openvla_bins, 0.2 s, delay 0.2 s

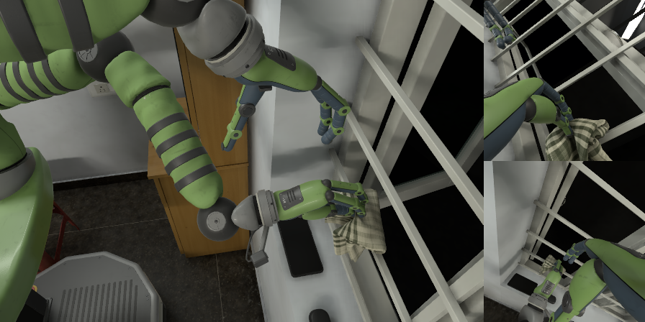R 49 -32 476, 3 65 76, 99 -13 8, 118, tips 15 -28 141, 23 110 144, 6 110 144. L 209 89 624, 89 19 42, -44 64 64, 3, tips 11 -26 146, 23 -42 144, 7 -47 145. Camera 1620, -3 -66 -76

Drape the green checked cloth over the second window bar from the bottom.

128 128 128 128 128 128 255 128 128 128 128 128 128 128 128 128 129 130 131 128 128 128 0 128 128 128 128 128 128 128 128 128
